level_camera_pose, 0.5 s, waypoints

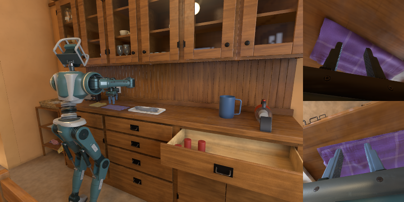R -419 340 1663, 0 100 1, -84 0 54, 44. L -429 330 1835, 0 100 0, 96 0 -28, 44. Base. Camera 599, -1 20 98, 100 3 0
R395585666500600501416500554044 L393582709500600500596500472044 B500500500

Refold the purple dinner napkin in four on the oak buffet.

R389585671501600503416499554044 L403585704500600500584500446044
